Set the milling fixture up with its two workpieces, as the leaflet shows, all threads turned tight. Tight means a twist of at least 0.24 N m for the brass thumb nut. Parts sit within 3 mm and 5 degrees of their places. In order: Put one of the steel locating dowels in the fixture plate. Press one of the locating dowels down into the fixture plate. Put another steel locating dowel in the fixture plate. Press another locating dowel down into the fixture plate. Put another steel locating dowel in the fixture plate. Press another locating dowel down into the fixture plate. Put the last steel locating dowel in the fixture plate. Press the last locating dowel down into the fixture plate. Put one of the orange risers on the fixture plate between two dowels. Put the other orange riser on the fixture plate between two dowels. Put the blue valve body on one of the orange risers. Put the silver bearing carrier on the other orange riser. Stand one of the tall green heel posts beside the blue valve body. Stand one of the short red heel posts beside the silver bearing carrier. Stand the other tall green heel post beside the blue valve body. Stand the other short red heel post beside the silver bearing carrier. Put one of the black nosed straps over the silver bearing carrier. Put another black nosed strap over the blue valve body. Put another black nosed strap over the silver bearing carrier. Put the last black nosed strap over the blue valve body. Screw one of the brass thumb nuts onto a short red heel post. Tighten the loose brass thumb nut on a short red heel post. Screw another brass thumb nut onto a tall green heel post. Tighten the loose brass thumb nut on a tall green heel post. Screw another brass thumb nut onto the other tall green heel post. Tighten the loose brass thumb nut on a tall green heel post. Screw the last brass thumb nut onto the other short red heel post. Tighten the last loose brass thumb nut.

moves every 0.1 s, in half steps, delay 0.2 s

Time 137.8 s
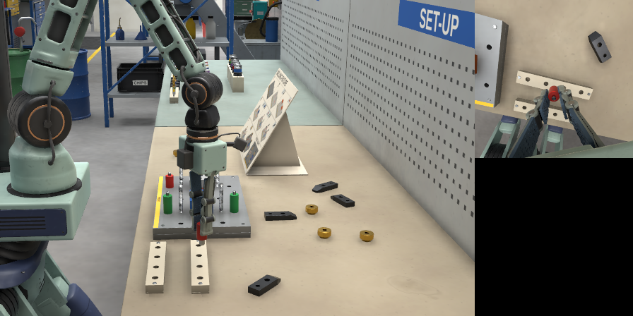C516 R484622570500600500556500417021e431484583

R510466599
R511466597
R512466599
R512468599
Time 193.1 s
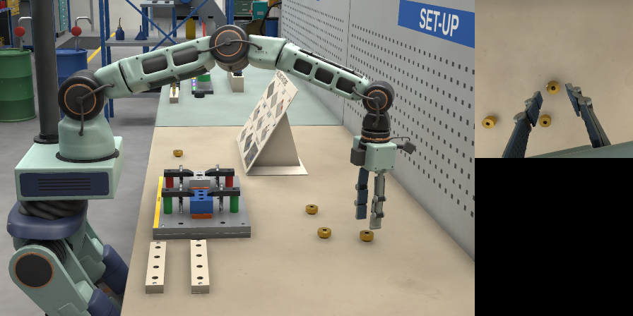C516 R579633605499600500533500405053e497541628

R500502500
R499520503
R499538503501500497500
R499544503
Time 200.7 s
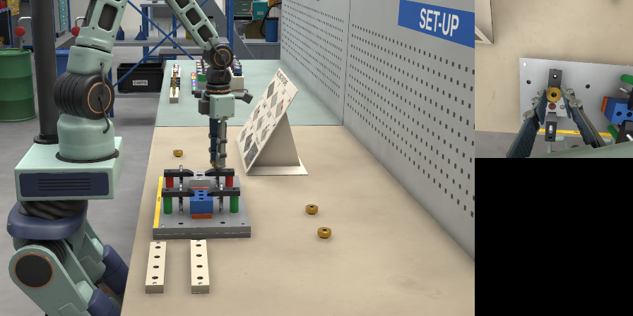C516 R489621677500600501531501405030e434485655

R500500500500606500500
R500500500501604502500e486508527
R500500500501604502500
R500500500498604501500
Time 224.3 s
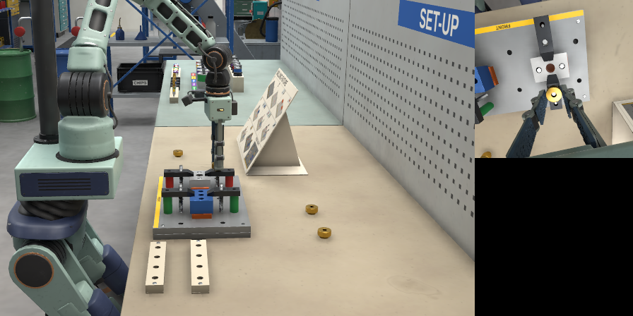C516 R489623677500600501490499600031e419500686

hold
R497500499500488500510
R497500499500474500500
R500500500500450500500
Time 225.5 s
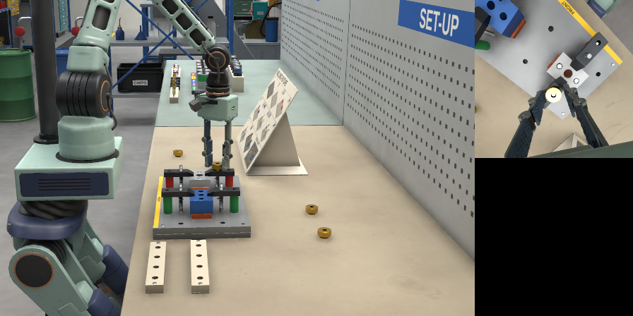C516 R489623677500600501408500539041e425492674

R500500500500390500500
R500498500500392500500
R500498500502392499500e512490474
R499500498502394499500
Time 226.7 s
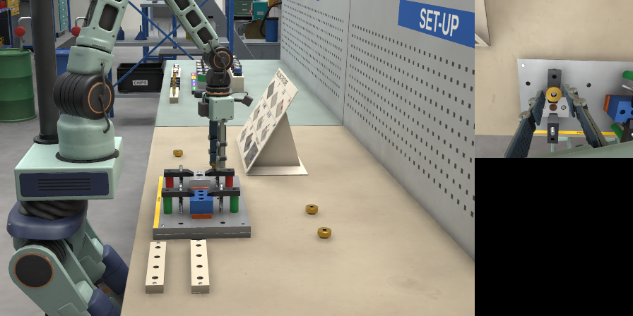C516 R489623677500600500544501410041e436486655

hold
R500500500500512500478
R500500500500526500500
R500500500500544500500
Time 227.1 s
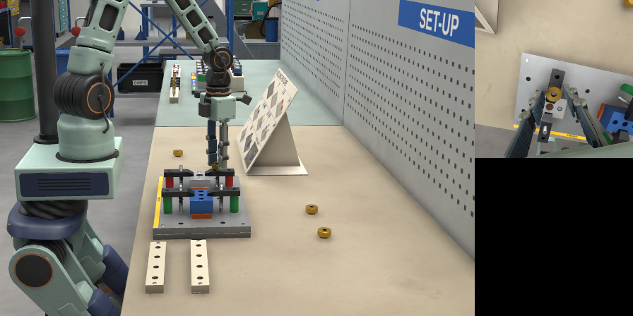C516 R489623677500600500552501415041e436486655

R500500500500564500500
R500500500500582500500e487504520
R500500500500592500500
R500500500500596500500
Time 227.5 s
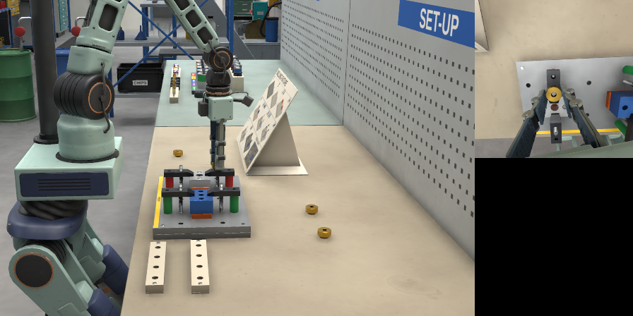C516 R489623677500600501522501402031e435486656

R499500498500596500500
R499500498500598500500
R499500498500598500500
R499500498500586500500e487508528
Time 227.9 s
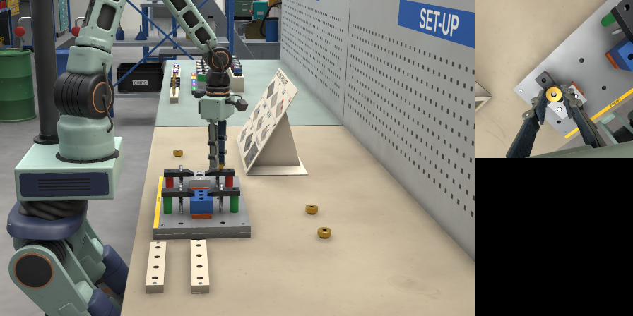C516 R489623677500600501453501411031e432487660

R499500498500572500500
R499500498498566501500
R497500499499562503500
R497500499501546502500
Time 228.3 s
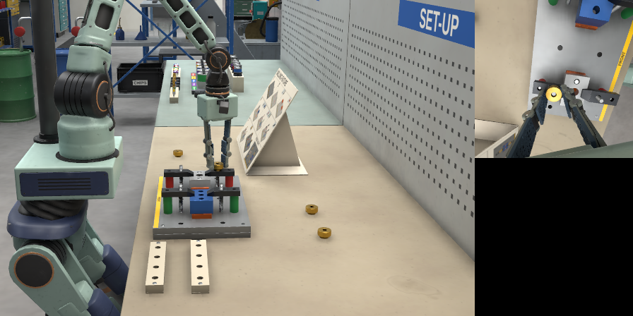C516 R489623677501600501410501457031e429488666

R500500500500498500500
hold
hold
hold
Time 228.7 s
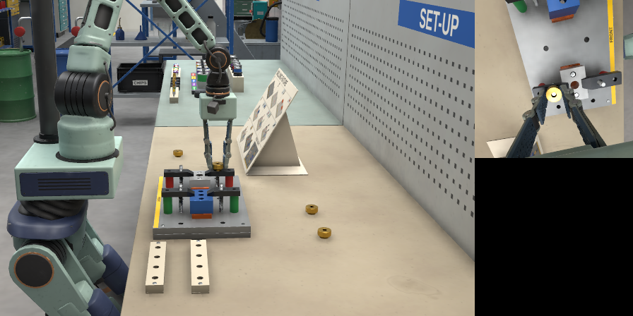C516 R489623677500600501402500483030e428489668

hold
R500500500500510500500
R500500500500522500500
R500500500500520500500
hold
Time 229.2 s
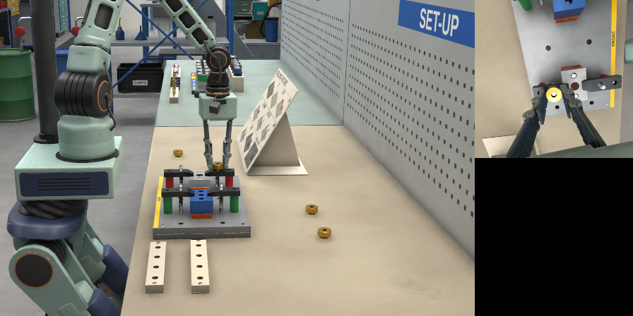C516 R489623677500600501402500482030e429489668

hold
R500500500500504500517
hold
hold
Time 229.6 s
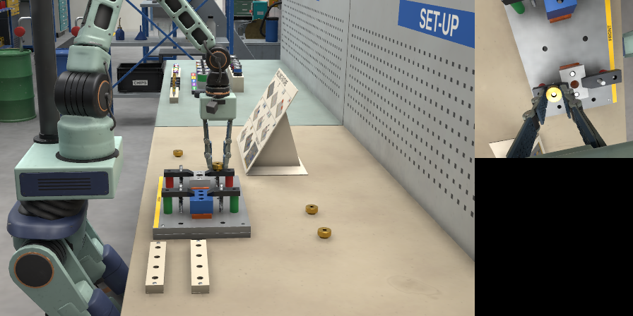C516 R489623677500600501401500489030e428489668

hold
hold
hold
R500476500
R500454500
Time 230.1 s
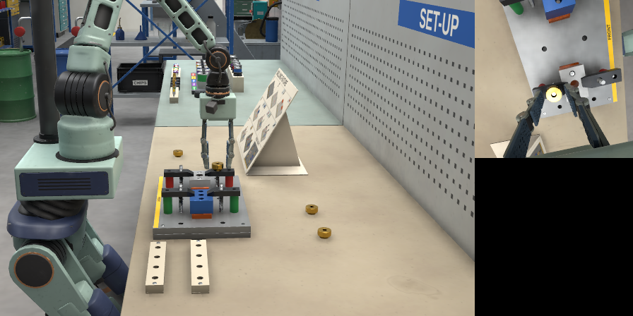C516 R489623677500600501400500491047e428489668

R499446498
R499452498
R500470500
hold
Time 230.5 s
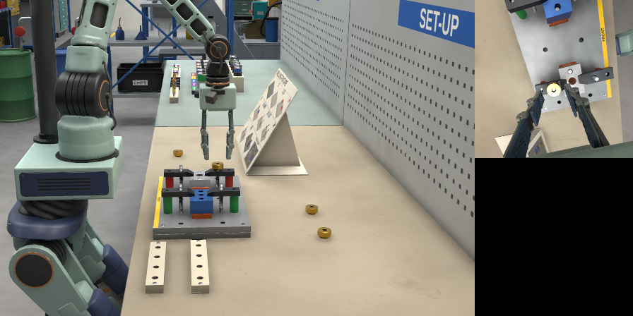C516 R489615677501600501400501491047e424486663

R501500502498500501500
hold
hold
B499500500
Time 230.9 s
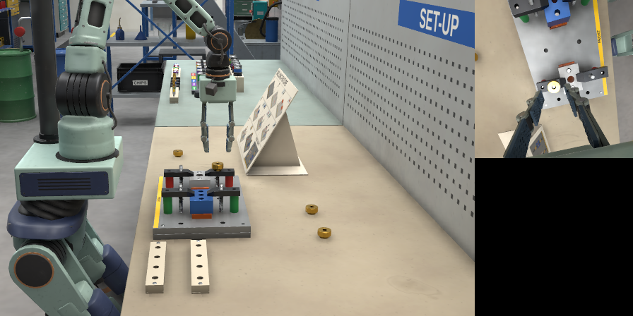C516 R489611677500600500400500491047e423485661

B490500499
B475501499
B462501498
R496498500 B457501498
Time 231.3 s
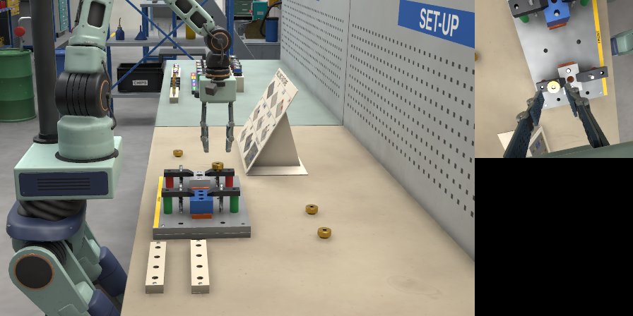C516 R488611677500600500400500491047e421485661

B462501498
B476501498
hold
hold
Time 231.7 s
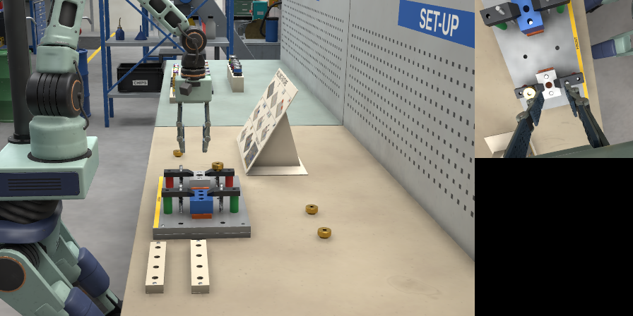C516 R471611675500600500400500491047e405485660

hold
hold
hold
hold
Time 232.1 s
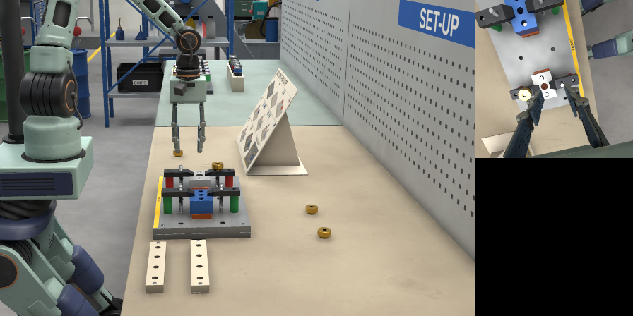C516 R469611675500600500400500491047e403485660

R519496493500498500506
R542492486500492500500
R562498481500482500500
R573506476500472500500
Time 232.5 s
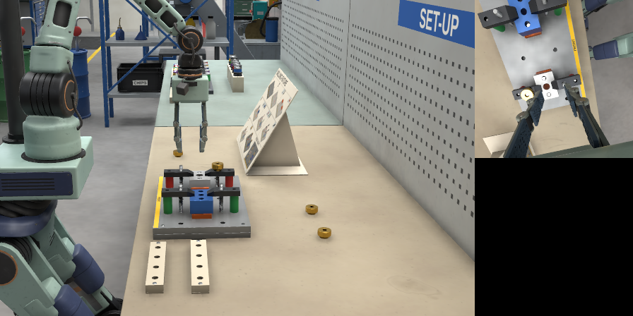C516 R471610674500600500400500491047e404485660

R576510474500466500500
R575510475500464500500
R573512476501464497500
R572512474501462497500
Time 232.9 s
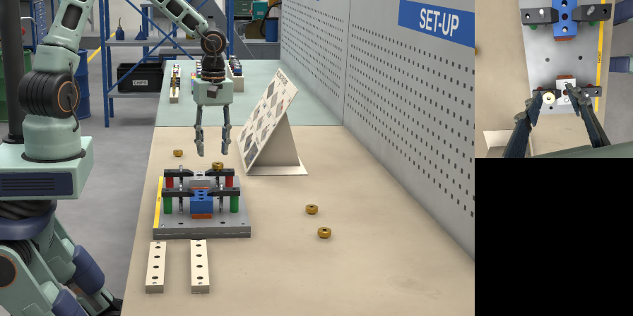C516 R488611669500600500405500469053e415490664

R574514473500462500500
R573518476500464500500
R575520475501464497500
R575522475501464497500
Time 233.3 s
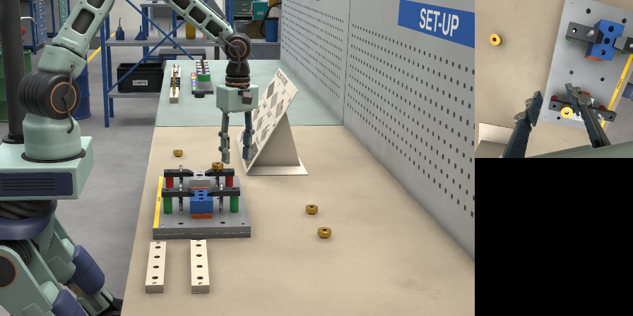C516 R504614663499600500418499443053e429495665

R573524476501464497500
R571524477499464498500e558540492
R568522476499464498500e555542489
R571524477501462497500e556544482
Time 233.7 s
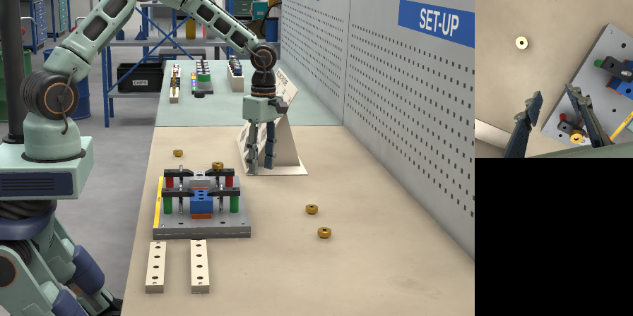C516 R520620658500600500436500423053e443503663

R570524475502464499500
R573524476502464499500
R573526476501464497500
R571528477501468497500
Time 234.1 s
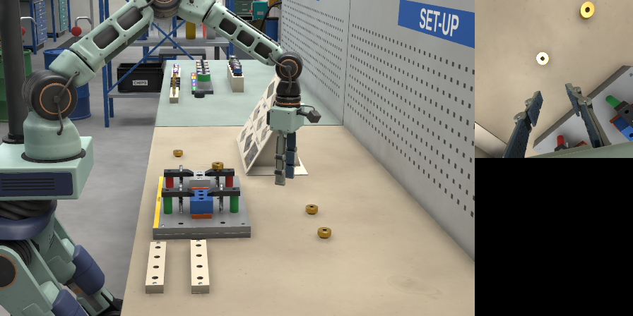C516 R535625652499600500461500408053e456514659

R559532480499478498500
R542534486499488498500
R522520494
R507506497
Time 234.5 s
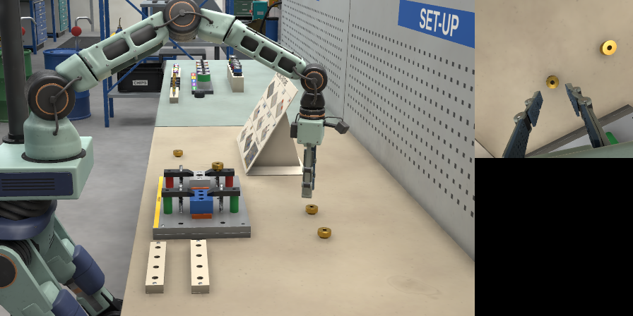C516 R549632648500600500480500402053e467527652

hold
hold
hold
hold
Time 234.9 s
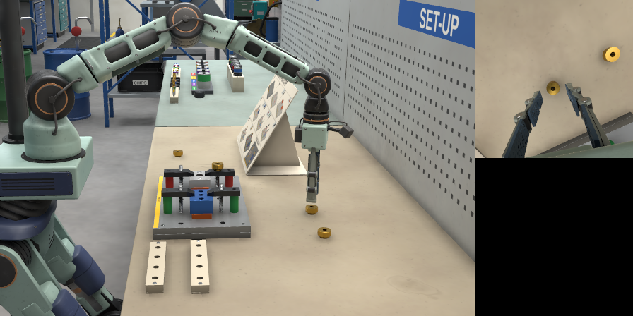C516 R551633647501600500481501402053e469530651

R502520504
R500540504
R500546504
R501534502
R502520499
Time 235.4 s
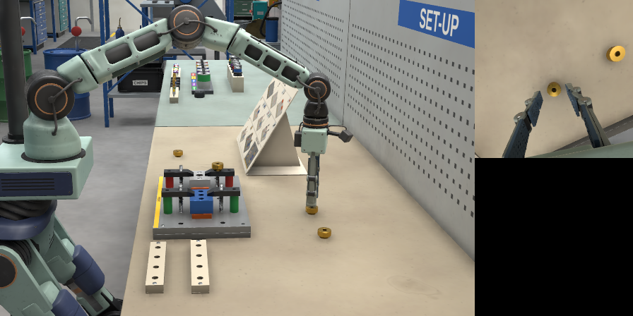C516 R551638648500600500481500402053e470532652

hold
hold
R500498500502500499466
hold
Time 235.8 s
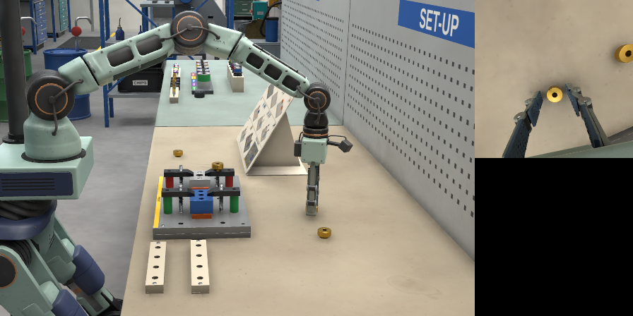C516 R551643648501600500481500402053e471535652

R499500498
hold
hold
hold
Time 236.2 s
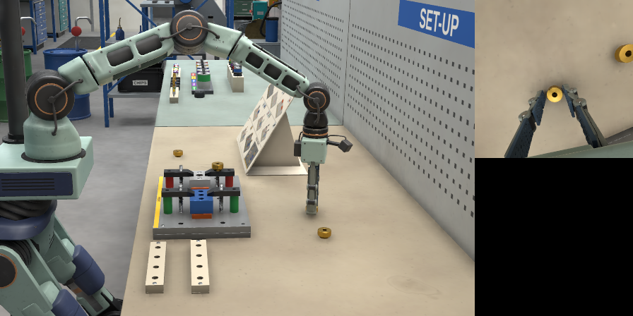C516 R551642648501600501481501402034e471534651

hold
hold
R490476498
R478450495500498500500
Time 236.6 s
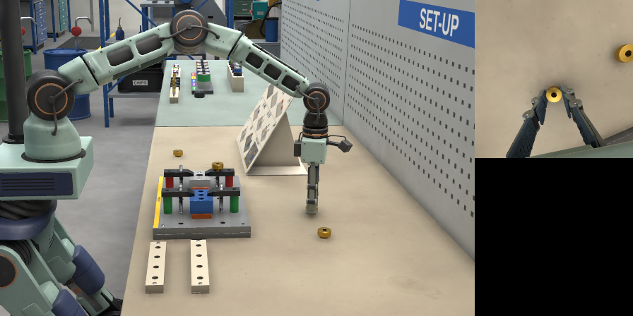C516 R551642648501600501481501402030e471534651

R454438491500488500500
R432442484499476503500
R420446481499468503500e444418498
R415448481499464503500
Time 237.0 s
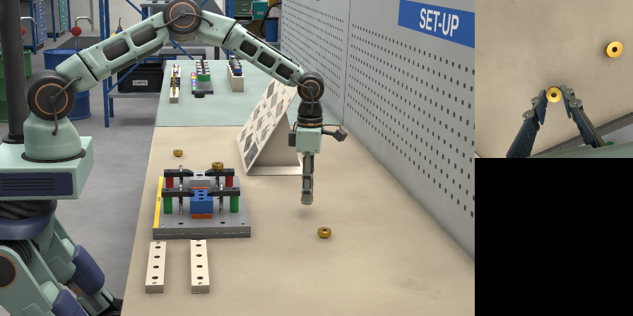C516 R546634646501600501485501401030e466524651

R413452482499464503500
R414452479499464503500
R414454479501464502500
R415456481501464502500
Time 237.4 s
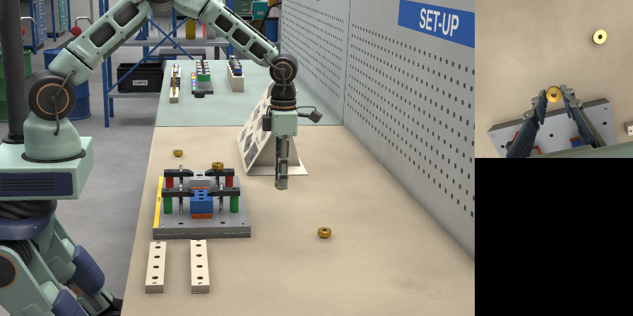C516 R528623642501600501510501400030e453506650

R414462479499464503500
R412466478499464503500
R407476478499464503500
R407486478499466503500
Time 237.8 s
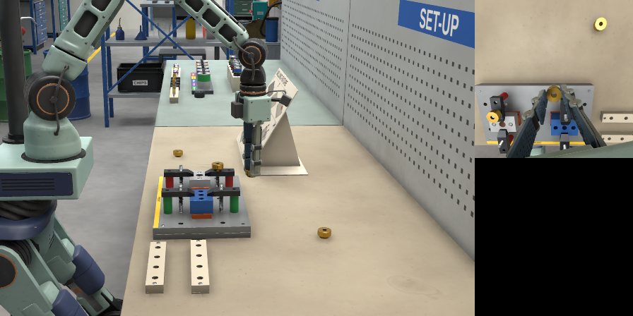C516 R509613638501600501536501407030e437492643

R405494477499464503500
R405498477500464500500
R405502477500468500500
R413506480499474503500
